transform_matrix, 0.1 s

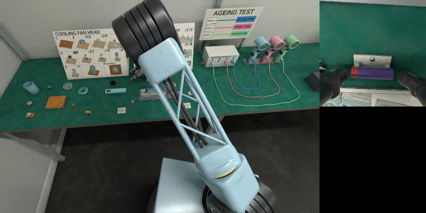R 746 418 32, 29 8 -95, -26 96 0, 77, tips 0 -51 176, 30 124 157, 0 49 178, -30 125 157. Camera 10 216 796, 54 10 -83, 18 -98 0
matrix: -0.918 -0.265 0.295 0.746 -0.253 0.964 0.079 0.418 -0.305 -0.002 -0.952 0.032; gripper: 0.077; thumb: 0.000 -0.051 0.176; index: 0.030 0.124 0.157; middle: 0.000 0.049 0.178; ring: -0.030 0.125 0.157

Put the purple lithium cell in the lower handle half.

matrix: -0.918 -0.265 0.296 0.746 -0.252 0.964 0.080 0.418 -0.307 -0.001 -0.952 0.026; thumb: 0.000 -0.052 0.176; ring: -0.030 0.124 0.157
